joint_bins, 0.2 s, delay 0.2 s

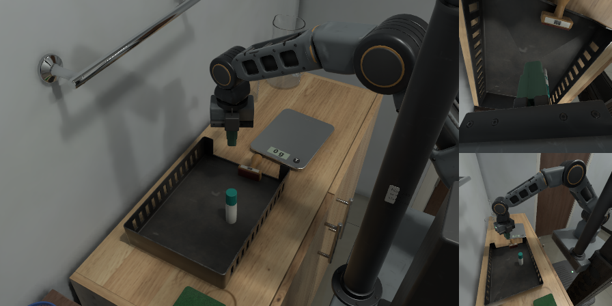R joints -81 42 79 0 60 53, 148 535 157, 0 0 -100, 47 -88 0, 0. Torso joints 512. Camera -530 173 821, 64 35 -68, 48 -88 0

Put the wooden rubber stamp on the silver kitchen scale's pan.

140 134 118 143 143 119 109 128
